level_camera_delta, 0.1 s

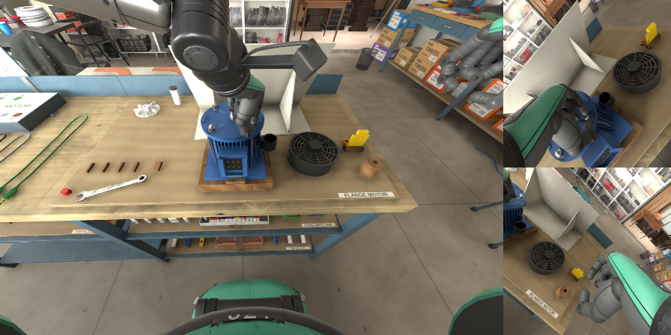R 321 134 247, 0 100 1, -22 -1 98, 11, tips 17 28 106, 18 65 107, 7 43 74, -10 40 66, -21 39 60. L -1 232 292, -1 100 -1, -30 -1 -95, 1, tips 18 -34 106, 18 -58 108, 6 -43 70, -9 -40 62, -21 -40 56. Base. Head -2 43. Camera 410, 0 78 63, 100 -1 0

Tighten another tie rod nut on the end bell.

R501500500500500500499t500500500i500500500m500500500r500500500l501500500 L502500500500547499499t501485492i503515491m500500498r500500497l501500499 B500500500
